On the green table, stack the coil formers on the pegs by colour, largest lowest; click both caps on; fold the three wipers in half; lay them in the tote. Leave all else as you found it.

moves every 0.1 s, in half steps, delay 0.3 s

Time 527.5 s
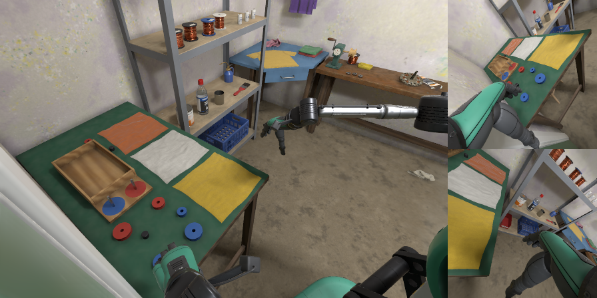C543 R543638404500600500451500587096t515488623i521606624m504606625r487607622l472604602e641583370 L480632286501600500550500413096t515512623i521394624m504394625r487393622l472396602e552618222

hold
B501498503
B502492510
B505484520
R503500503 B507476530
B511468539
B513461549
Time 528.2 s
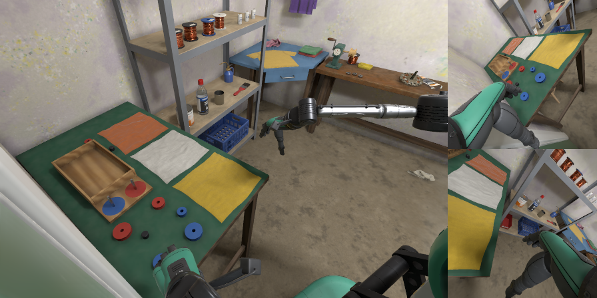C543 R541638404500600500449500586096t515488623i521606624m504606625r487607622l472604602e640583371 L481632285501600500551500414096t515512623i521394624m504394625r487393622l472396602e554618222

B516455557
B518450565
B520445571
B522440577
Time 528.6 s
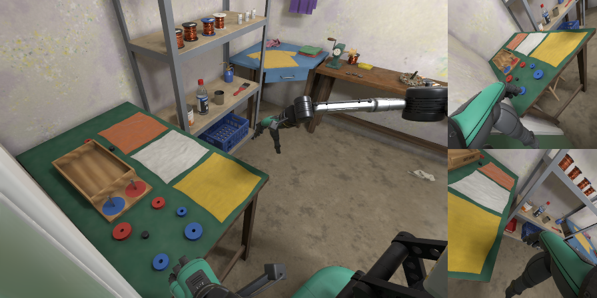C543 R537638405500600500439500579096t515488623i521606624m504606625r487607622l472604602e639583383 L491632280501600500561500421096t515512623i521394624m504394625r487393622l472396602e568618225

B523437581
B525434584
B525433586
B526433587
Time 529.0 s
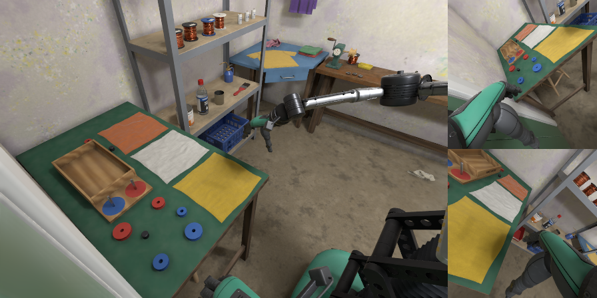C543 R527638405500600500424500565096t515488623i521606624m504606625r487607622l472604602e632583403 L508632272501600501576500435096t515512623i521394624m504394625r487393622l472396602e594618235

B525434586
B525436583
B523438580
B522441576
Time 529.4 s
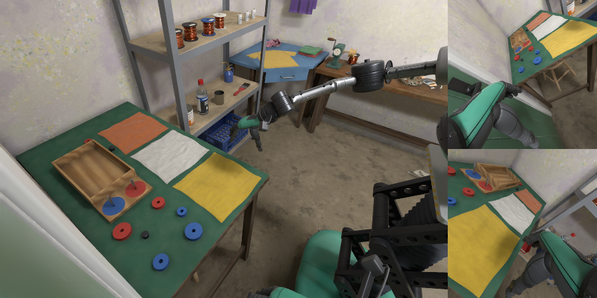C543 R516638403499600500411500545096t515488623i521606624m504606625r487607622l472604602e618583426 L530632269500600501589500455096t515512623i521394624m504394625r487393622l472396602e622618253

L498500499 B519445570
B517451563
B515457555
B513463547
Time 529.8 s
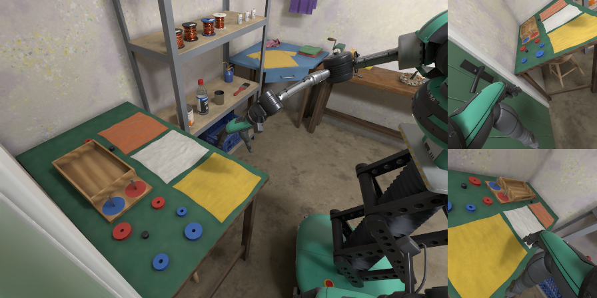C543 R507638398500600500403500524096t515488623i521606624m504606625r487607622l472604602e600583443 L549632271500600501597500476096t515512623i521394624m504394625r487393622l472396602e643618276

B510470538
B507478528
B504486518
hold
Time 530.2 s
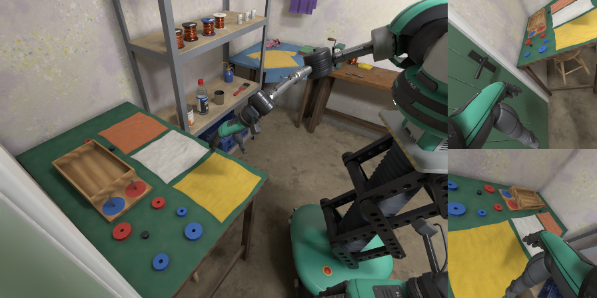C543 R501638394500600500400500509096t515488623i521606624m504606625r487607622l472604602e586583453 L562632275500600501600500491096t515512623i521394624m504394625r487393622l472396602e655618296

hold
hold
hold
hold
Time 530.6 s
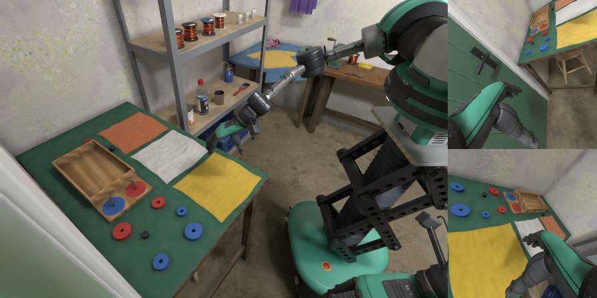C543 R499638392500600500400500504096t515488623i521606624m504606625r487607622l472604602e580583456 L566632276500600500600500496096t515512623i521394624m504394625r487393622l472396602e659618303

hold
B501498502
B502493509
B505485519
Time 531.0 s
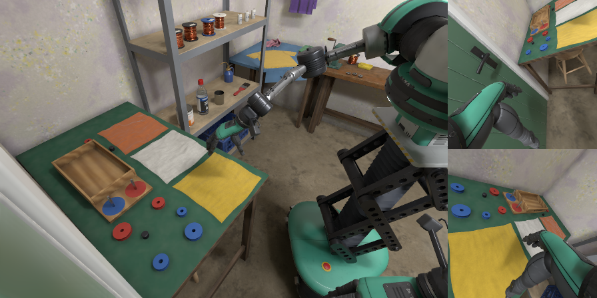C543 R499638392500600500400500504096t515488623i521606624m504606625r487607622l472604602e580583456 L566632276500600501600500496096t515512623i521394624m504394625r487393622l472396602e659618302

B508476530
B511467539
B514460548
B517453557
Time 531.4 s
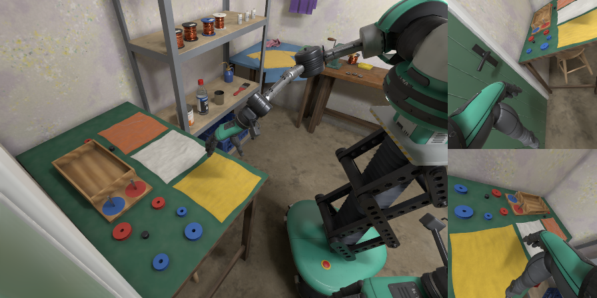C543 R498638389500600500400500501096t515488623i521606624m504606625r487607622l472604602e578583457 L569632276500600501600500499096t515512623i521394624m504394625r487393622l472396602e660618305

B520448565
B522443572
B525439577
B526435581
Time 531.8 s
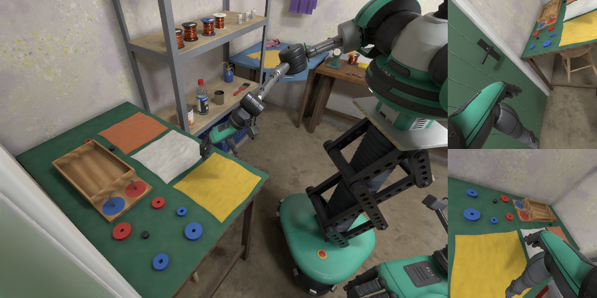C543 R494638386500600500401500487096t515488623i521606624m504606625r487607622l472604602e564583463 L580632284500600501599500513096t515512623i521394624m504394625r487393622l472396602e665618323

B527432584
B527431585
B528431586
B527432585
